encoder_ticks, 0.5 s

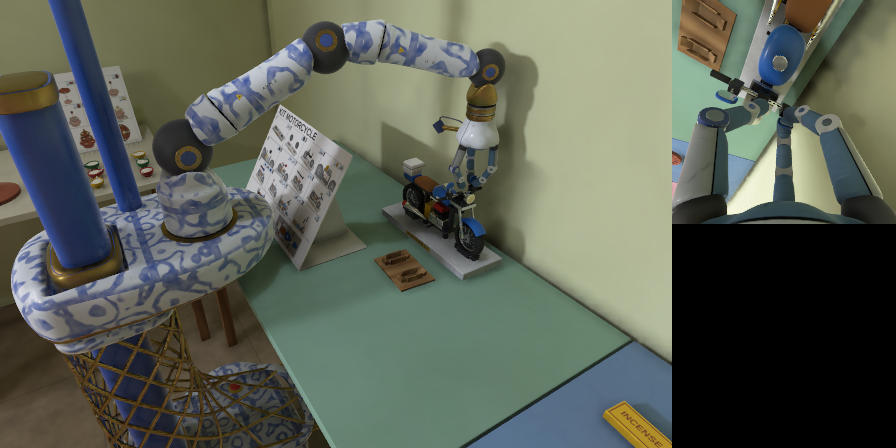R joints 4 58 -35 54 29 75 -29, 645 -197 188, 1 -2 -100, 100 -4 1, 14, tips 0 -28 146, 6 4 146, -8 4 146. Torso joints 573. Base. Camera -70 -856 674, 40 74 -54, 87 -49 -3
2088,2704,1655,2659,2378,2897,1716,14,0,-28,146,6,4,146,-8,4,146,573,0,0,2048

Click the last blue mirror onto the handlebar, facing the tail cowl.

2091,2718,1661,2664,2378,2882,1714,0,0,-28,146,0,4,143,-2,4,144,572,0,0,2048
